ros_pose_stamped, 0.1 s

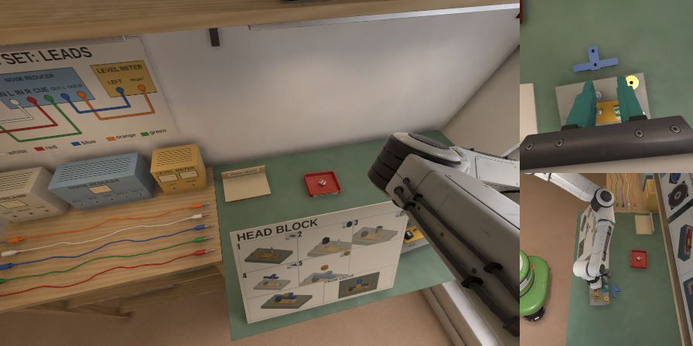R 678 -388 91, 48 3 -88, 6 -100 -1, 31. Base. Camera 514 178 680, 58 -14 -80, -24 -97 0
pose: {position: {x: 0.6775, y: -0.3877, z: 0.0911}, orientation: {x: -0.969, y: -0.027, z: -0.246, w: 0.010}}
gripper: {position: 0.0309}
base: {forward: 0.0000, left: 0.0000, turn_left: 0.000}

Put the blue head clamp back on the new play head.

pose: {position: {x: 0.7020, y: -0.3791, z: 0.0884}, orientation: {x: -0.985, y: -0.027, z: -0.170, w: 0.007}}
